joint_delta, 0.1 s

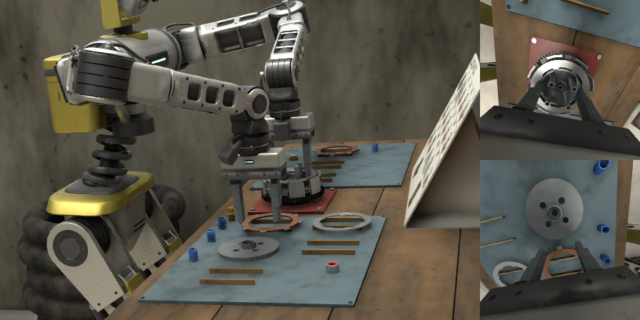R joints 102 58 -117 118 -93 72 -31, 378 -240 47, 0 0 -100, -100 -1 0, 57. L joints 100 14 -109 103 -85 72 -3, 381 4 65, 0 0 -100, 100 1 0, 64. Torso joints 391. Base. Camera 801 -1585 471, -31 93 -22, 95 29 -10

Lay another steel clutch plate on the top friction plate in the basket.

L501500501500501501500493
